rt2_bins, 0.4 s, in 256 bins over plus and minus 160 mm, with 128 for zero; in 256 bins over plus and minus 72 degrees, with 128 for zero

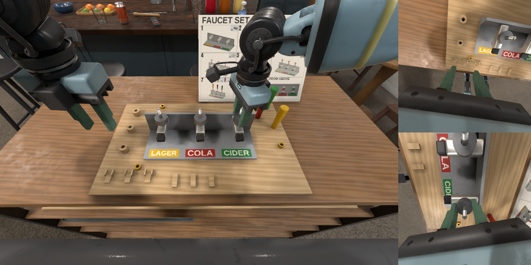R 496 -114 119, 0 0 -100, 97 23 0, 32. L 407 208 193, 0 -1 -100, -7 -100 1, 40. Base. Head 0 51. Camera 185 0 437, 63 0 -78, 0 -100 0

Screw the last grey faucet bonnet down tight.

0 128 128 128 128 128 126 155 128 128 128 128 128 128 163 128 128 128 128 128
